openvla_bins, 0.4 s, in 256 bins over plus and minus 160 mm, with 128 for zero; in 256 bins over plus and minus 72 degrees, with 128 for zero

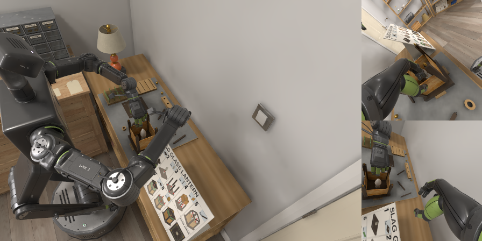R -21 20 986, -9 61 79, 18 -77 61, 41, tips 15 19 124, 24 75 126, 6 75 125, -10 41 66, -22 39 59. L -241 15 1231, -1 66 75, -45 -67 59, 16, tips 15 -31 124, 23 -62 125, 7 -63 125, -10 -40 66, -22 -39 59. Base. Camera 1130, 8 -62 -78

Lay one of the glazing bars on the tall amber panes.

128 128 128 128 128 128 110 128 128 128 128 128 128 128 128 128 128 128 128 128 128 128 129 82 124 131 117 117 45 128 128 128 128 128 128 128 128 128 128 128 128 128 128 128 128 128 128
